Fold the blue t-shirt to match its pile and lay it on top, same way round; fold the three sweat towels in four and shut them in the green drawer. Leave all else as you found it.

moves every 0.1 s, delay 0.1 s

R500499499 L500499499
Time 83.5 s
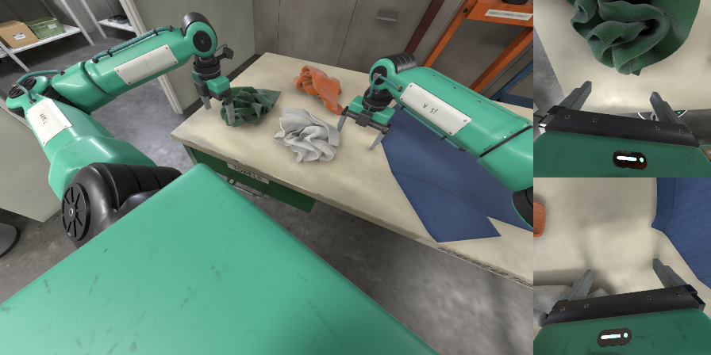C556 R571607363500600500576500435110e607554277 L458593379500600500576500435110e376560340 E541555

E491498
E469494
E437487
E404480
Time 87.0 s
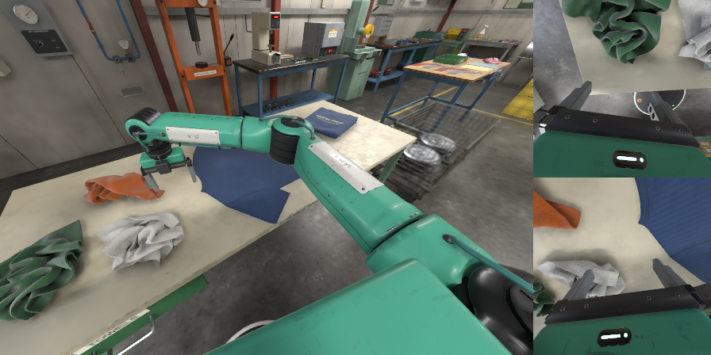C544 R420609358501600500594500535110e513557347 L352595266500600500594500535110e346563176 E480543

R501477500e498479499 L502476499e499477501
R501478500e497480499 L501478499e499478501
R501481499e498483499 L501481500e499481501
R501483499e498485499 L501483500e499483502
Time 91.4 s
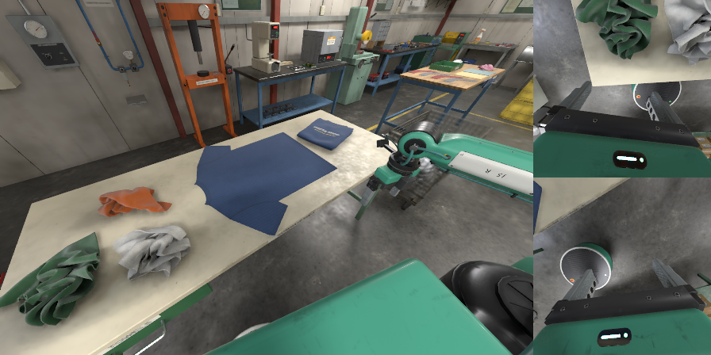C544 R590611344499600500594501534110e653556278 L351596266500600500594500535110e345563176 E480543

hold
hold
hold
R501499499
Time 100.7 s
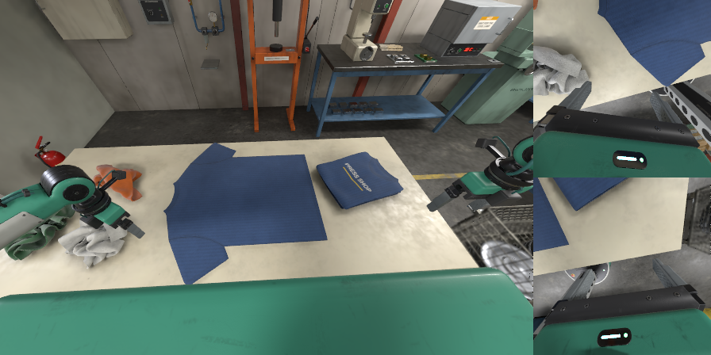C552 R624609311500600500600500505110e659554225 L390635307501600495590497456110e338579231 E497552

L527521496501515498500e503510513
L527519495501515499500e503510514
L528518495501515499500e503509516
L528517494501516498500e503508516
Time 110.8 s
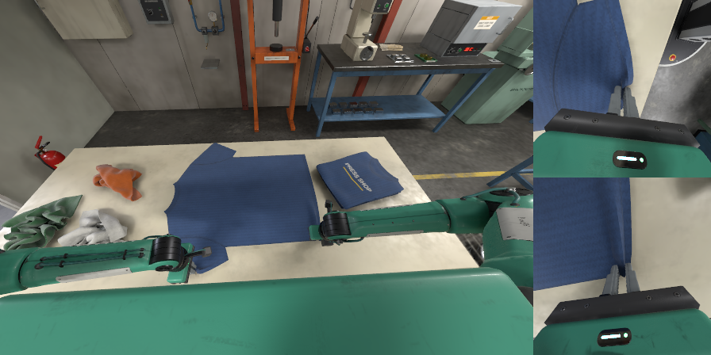C552 R549680316499598520600500506013e635590298 L430679286500600500506500400006e347592262 E497552

R500500500500500500497
hold
R501500499500500500497
hold
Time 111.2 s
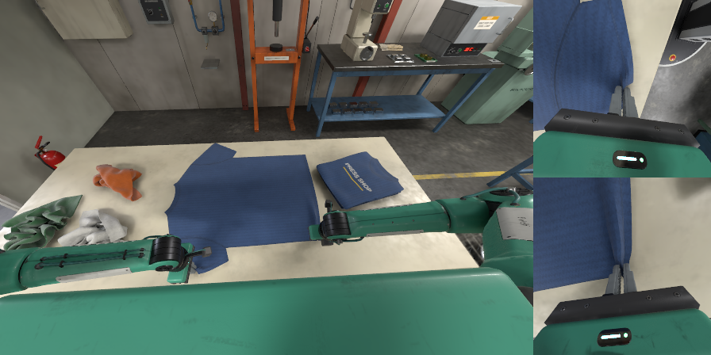C552 R549680316499598520600500506006e635590298 L430679286500600500505500400004e347592262 E497552

L500502499500500500508
hold
hold
R500500500500500500504 L499502500500500501504
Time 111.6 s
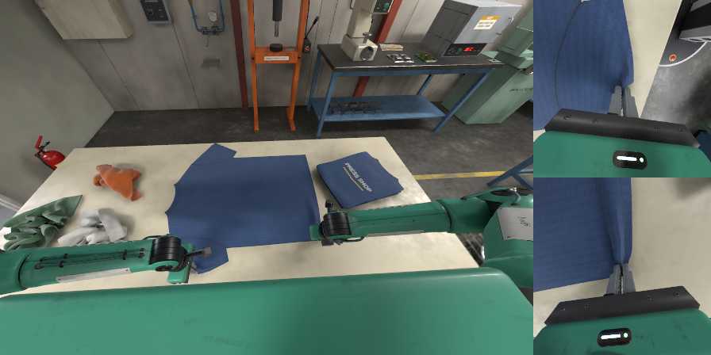C552 R549680316499598520600500506004e635590297 L430679286500600500505500400005e347592262 E497552

hold
R499500499
hold
hold
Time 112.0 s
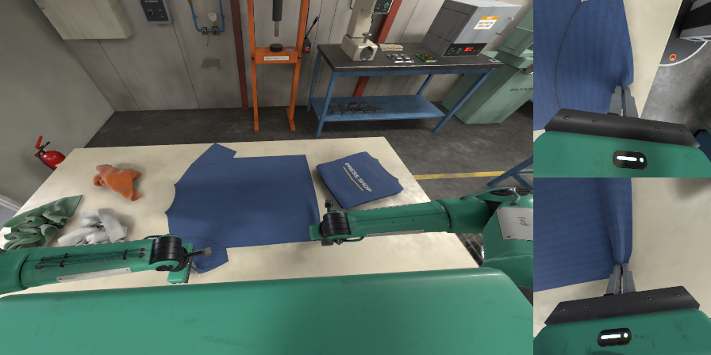C552 R549680316499598520600500506004e635590298 L430679286500600500505500400004e347592263 E497552

L500501501
hold
R499500499
hold
hold
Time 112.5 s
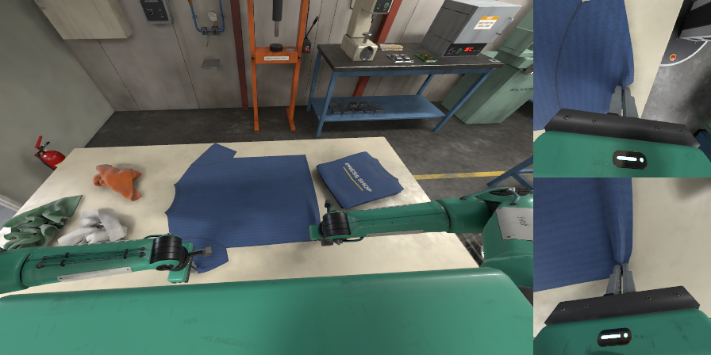C552 R549680316499598520600500506004e635590298 L430679287500600500505500400004e347592263 E497552

hold
R500495502498500500500 L499492505499499500500
R500490505496500500500 L499482511498499500500
R500487507495500500500 L499477513498500500500
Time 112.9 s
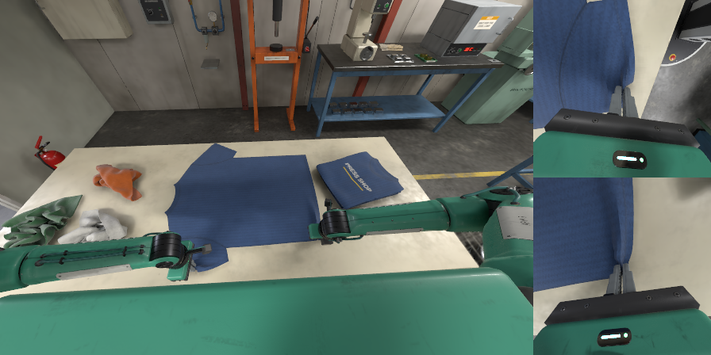C552 R549678317499598518600500506004e635589298 L430677288500600499506499400004e347591263 E497552

R500487506495500500500 L500477512498500500500
R500488506495500500500 L500477512498500499500
R500489506495500499500 L499478513498500500500
R499488507496500499500 L499479514497500500500
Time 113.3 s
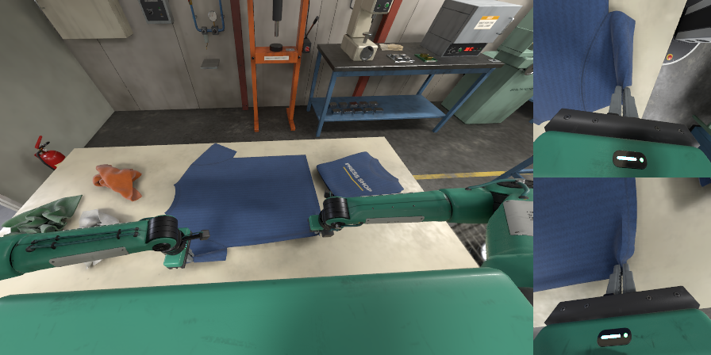C552 R549672320499600509600500506004e635584301 L430666295500600495506495400004e346586266 E497552

R499489508496500500500 L499480516
R500489508495500500500 L500481517498500500500
R500489507496500500500 L500481517498500500500
R500490508496500500500 L499482517498501500500
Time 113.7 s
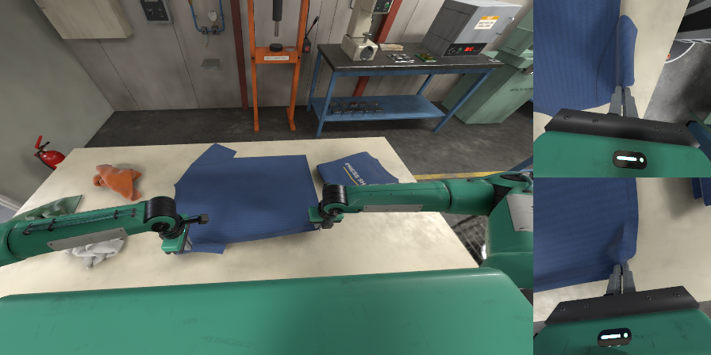C552 R548668324500600503600500506004e634582302 L429658301501600492506492401004e346584268 E497552

R500491509495500500500 L499483518497500500500
R499491510495500499500 L499485519497500500500
R499492510496500499500 L499486521498500500500
R500492510496500500500 L499486521498500500500e505493514
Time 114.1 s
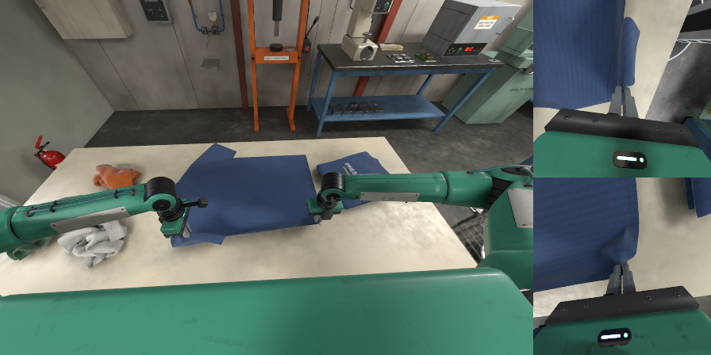C552 R548664328501600496600500507004e633580305 L429651310501599488506488401004e347581273 E497552

R500492510496500500500 L499486521498500500500
R500494510495500500500 L499489522498500500500
R500495511495500500500 L499492523498500500500
R499495512495500500500 L499493523498500500500
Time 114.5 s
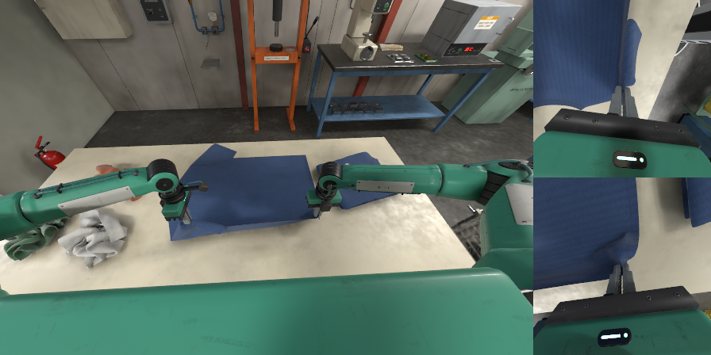C552 R548662333501599489600500507004e631578308 L428646320501599485506485401004e349579278 E497552

R499496512496500499500 L499493524498500500500
R500496511496500499500 L499494524498500500500
R500496510496500500500 L499495522498500500500
R500498506497500500500 L499496512
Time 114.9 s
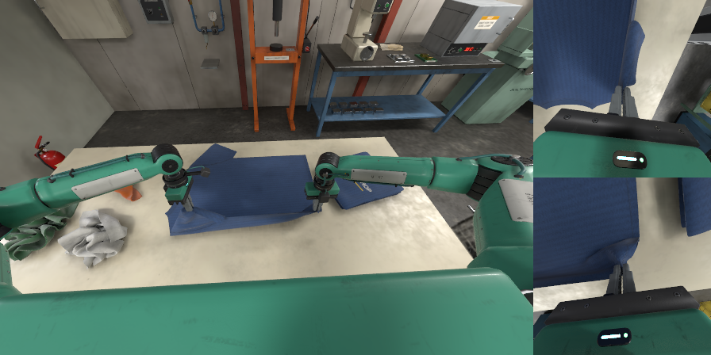C552 R547660338502598482600500507004e628578311 L428643331501598481506481402004e353579284 E497552

R500499501 L500498503
hold
hold
hold
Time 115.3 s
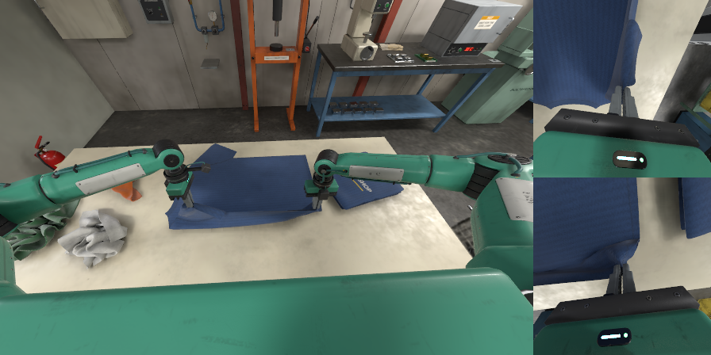C552 R547660339502598480600500507004e626578312 L428643333501598481506481402004e354579286 E497552

hold
hold
L501500499
hold
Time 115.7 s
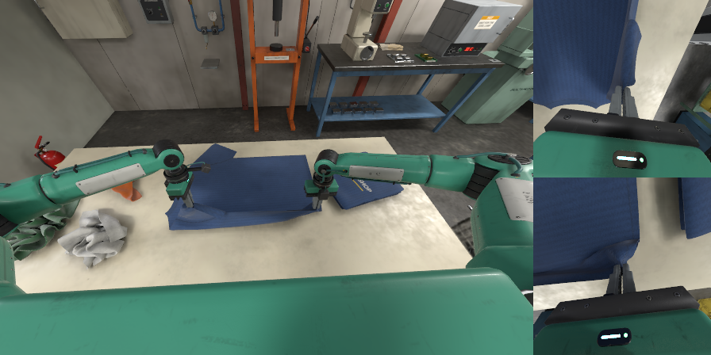C552 R547660339502598480600500507004e626578312 L428643333501598480506480402004e354579286 E497552

hold
hold
hold
L500499499
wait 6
R500500505498501500500 L499501510499500500500
R500501510496501500500 L499503520498500500500
R500502513495500500500 L499504524497500500500
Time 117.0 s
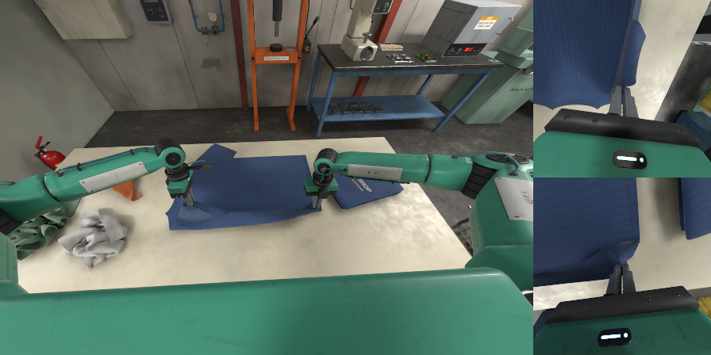C552 R547660341502598478600500506004e626578313 L427644337501598479506479402004e355580288 E497552

R499501513496500500500 L499504524498500500500
R499501511496500500500 L499504524498500500500
R500502510496500500500 L499505523498500500500e514501517
R500503510495500500500 L499507521498500500500
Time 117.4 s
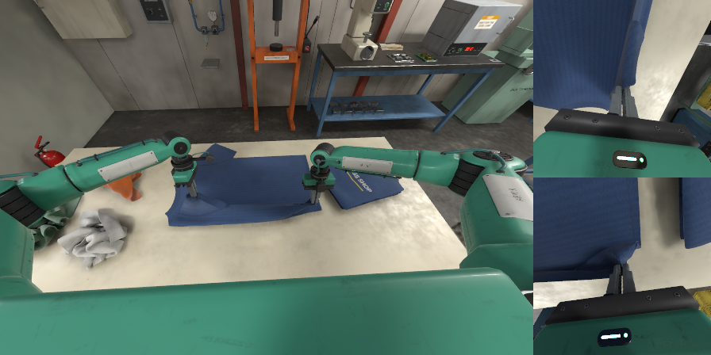C552 R547661347502596471600500506004e622579315 L427646347502597475506475403004e360581293 E497552

R499504510495500499500 L499510521498500500500
R499505510496500499500 L499512521498500500500
R499506510496500500500 L498512520498500500500
R500506509496500500500 L499513519498500500500
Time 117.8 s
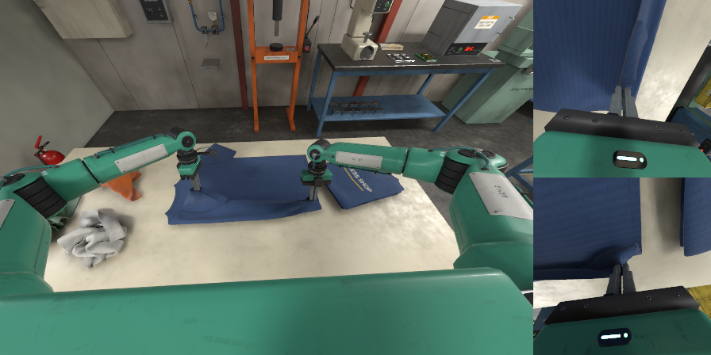C552 R546664352502593464600500506004e617580318 L426650357502596471506471404004e367583300 E497552

R500506509496500500500 L499514518
R500507509496500500500 L499516517499500500500
R500508508495500499500 L499517516498500500500
R500509508495500499500 L499517516498500500500
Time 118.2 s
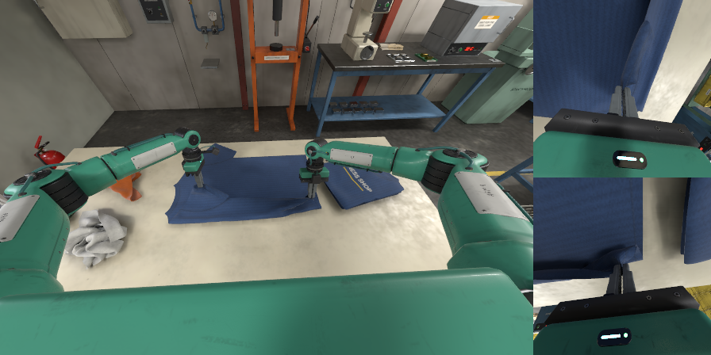C552 R546667356503590457600500506004e611583321 L426658366502595468506468405004e373586305 E497552

R499509508496500500500 L499517516498500500500
R500509507496500500500 L500519514498500500500
R500509506496500500500 L500520513498500501500
R500509505496500499500 L499520512498500501500
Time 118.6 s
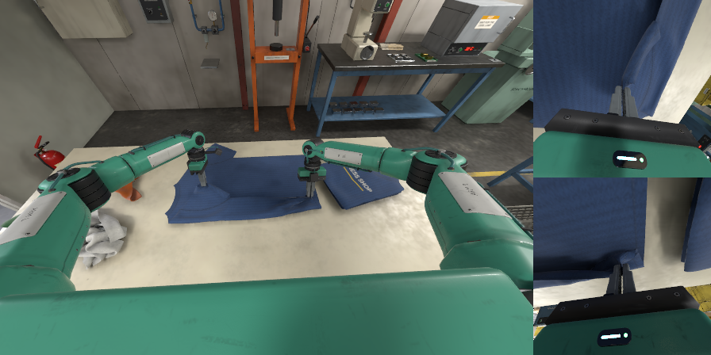C552 R546671360503587451600500506004e605586324 L425666373503594465506465407004e382590310 E497552

R500510505496500499500 L499520511
R500510505496500500500 L499521511499500500500
R500509505496500500500 L499520510498500500500
R500506503 L500512505
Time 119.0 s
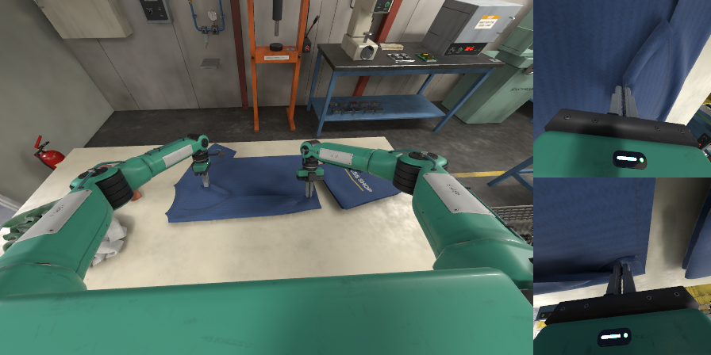C552 R546676362503583445600500506004e598590326 L425675378503592462506462408004e393594314 E497552

L501503501
hold
hold
L500501499
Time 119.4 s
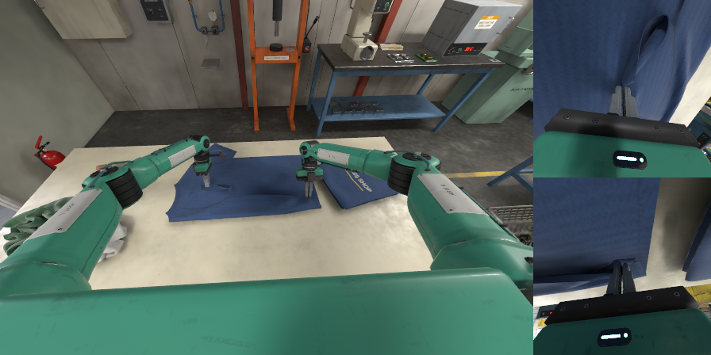C552 R546677363503583444600500506004e595591327 L425677380502592461506461408004e398596317 E497552

Le505498503
hold
hold
hold
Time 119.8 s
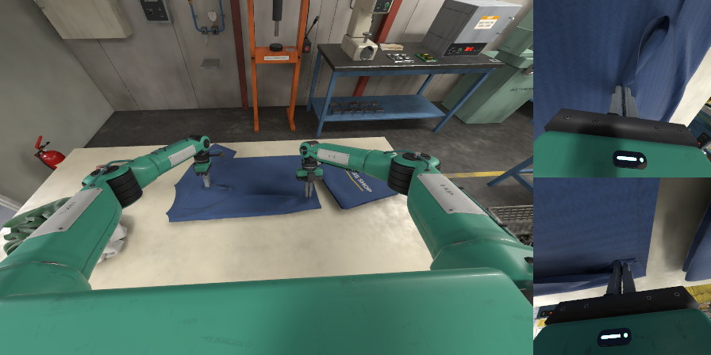C552 R546677363503583444600500506004e595591327 L425677380502592461506461408004e398595317 E497552

R502497492498500499500 L501501496499500500500
R503496486496500499500 L501500494498500500500
R504495483495500500500 L501499492498500500500
R503494483495500500500 L502499492498500500500
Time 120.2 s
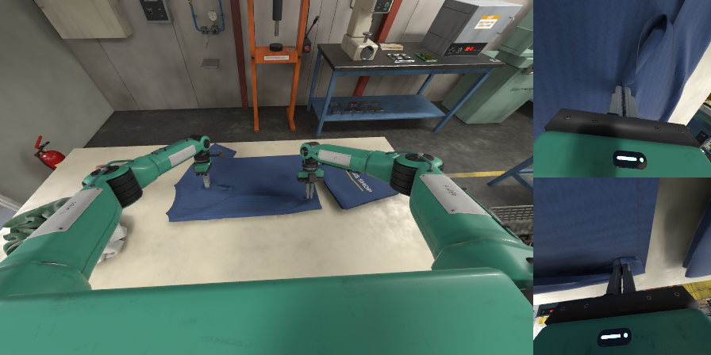C552 R547676359504581441600499506004e596591326 L425677379502591460506459409004e398595317 E497552

R503494483496500500500 L502498492498500499500
R503495484496500500500e504498499 L501498493498500499500
R502497490
hold
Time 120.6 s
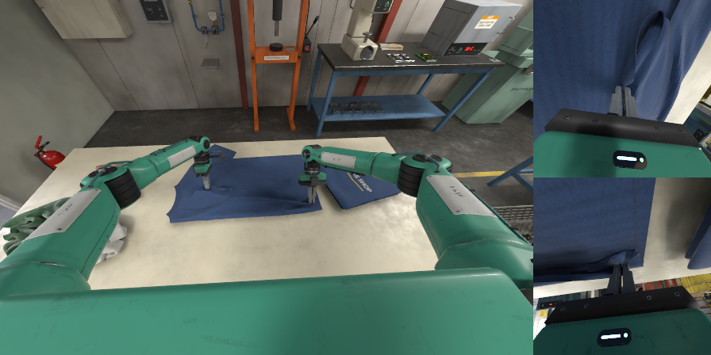C552 R548674353504577436600500506004e600591324 L426677377503590457505457410004e397595316 E497552

L500499498
R500499499
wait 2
L500498498
hold
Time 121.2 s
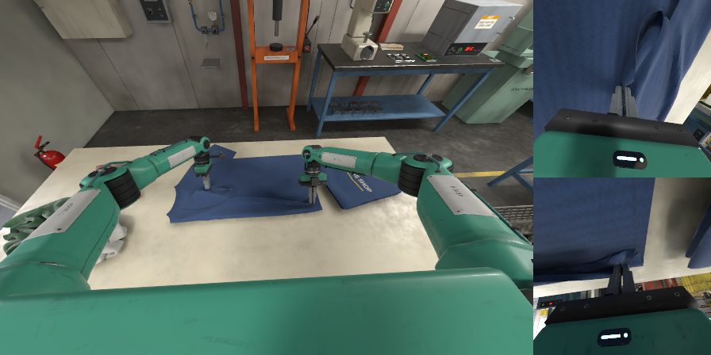C552 R548674353504577436600500506004e601590324 L426677376503590457505457410004e397595316 E497552

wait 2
L500499498
R500499499500500500531 L500499498500500500531
R500498500 L500498499
R500498502 L500497500
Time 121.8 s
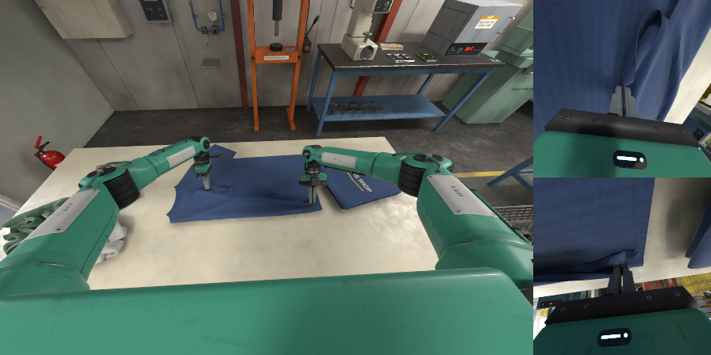C552 R548674353504577436600500506012e601590324 L426677376503590457505457410010e396595316 E497552

R500498503 L499500501
R499498505 L499499502
R499495508502500500500 L500495504502500501500
R499490513506500500500 L500490506505500501500
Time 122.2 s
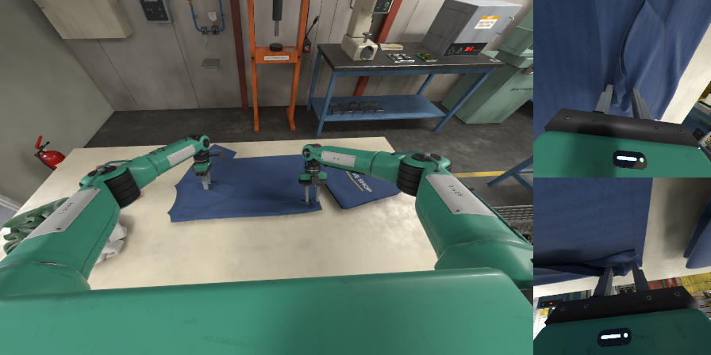C552 R548674354504577436600500506035e599590325 L425675377503590457505457410035e397595316 E497552

R499485520509500501500 L499483509507500500500
R498482524511500501500 L499479512509500500500
R498481526511500500500 L500479514510500500500
R499481527511500500500 L499480514510500501500
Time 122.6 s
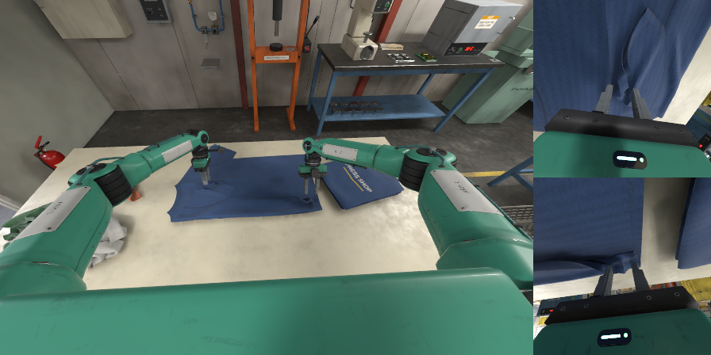C552 R547668363503584446600500506035e601585326 L425669382502594466506466406035e392591316 E497552

R499481527512500501500 L499479514509500501500
R499484522510500501500 L500481511508500500500
R500491511505500500500 L501490505e499493502
hold
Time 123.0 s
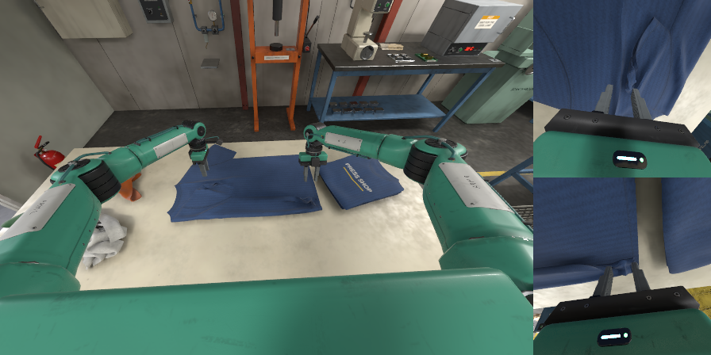C552 R547661375503592460600500506035e601580327 L425661388501598479506479402035e388587315 E497552

L500499499
R500499499
hold
hold
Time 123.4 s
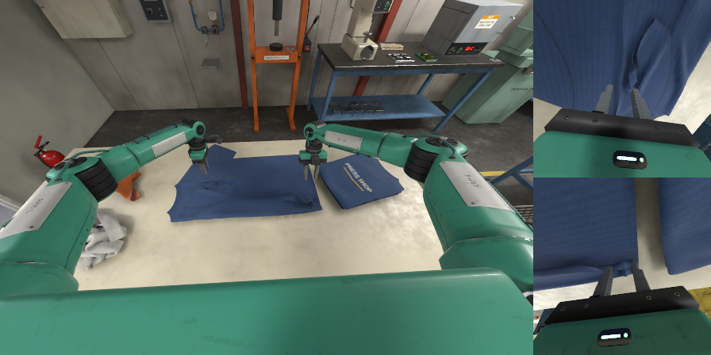C552 R547660375503592461600500506035e601579328 L425660388501598480506480402035e387585315 E497552

R499499498
hold
hold
hold
R501502484506500500500 L502502488503500500500
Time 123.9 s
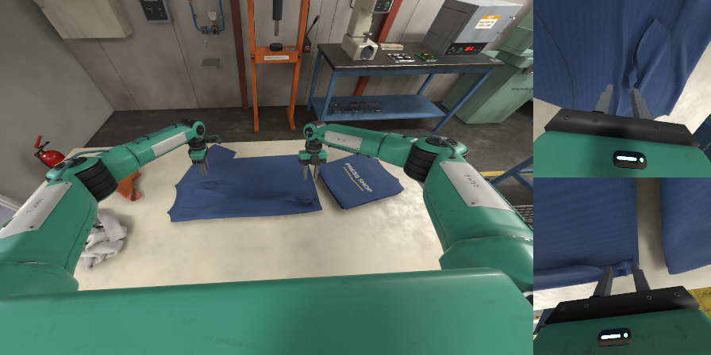C552 R546660375503592461600500506035e601579328 L425660388501598480506480402035e387585315 E497552

R501506469512500501500 L503506476506500501500
R501506461514500501500 L503507470507500501500
R501505462514500501500 L503506472507500500500
R501507464513500501500 L502508473507500500500
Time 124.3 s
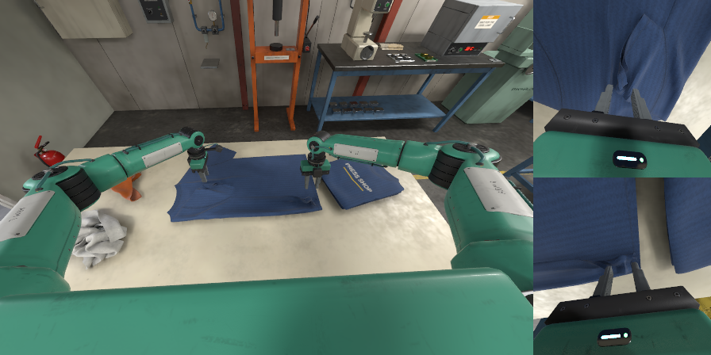C552 R547663363502597477600499506035e613579321 L426663379500599488506488401035e378587309 E497552

R500508465513500501500e523499482 L503509474507500500500
R500508466512500501500e519499484 L503509475506500500500
R501508468510500501500 L502508476505500500500
R501512475506500501500 L501512479503500500500
